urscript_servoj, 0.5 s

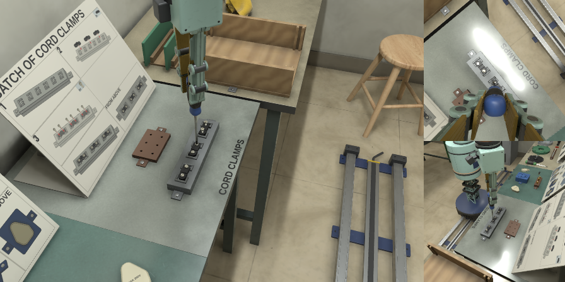R joints 45 42 90 0 48 92, 629 -598 208, 0 0 -100, -69 73 0, 32. Torso joints 145. Camera 394 28 726, 21 -67 -71, -96 -29 0
servoj([0.7825, 0.7322, 1.5690, -0.0066, 0.8429, 1.6068])
rq_move(209)
set_torso([0.145])

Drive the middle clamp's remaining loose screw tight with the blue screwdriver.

servoj([0.7856, 0.7353, 1.5750, 0.0043, 0.8302, 1.6739])
rq_move(255)
